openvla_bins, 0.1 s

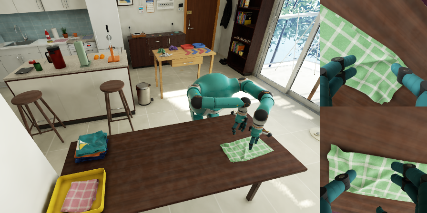R 562 177 1184, 5 87 50, 86 -29 43, 57, tips 0 -38 145, 12 37 146, -12 37 146. L 610 252 1083, 7 86 51, -66 42 -62, 58, tips 0 38 145, 12 -37 147, -12 -37 146. Base. Camera 959, -5 -82 -58

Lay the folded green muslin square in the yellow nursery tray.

131 128 127 131 135 132 117 128 128 128 128 128 128 128 128 128 130 127 128 131 139 135 117 128 128 128 128 128 128 128 128 128 128 128 128
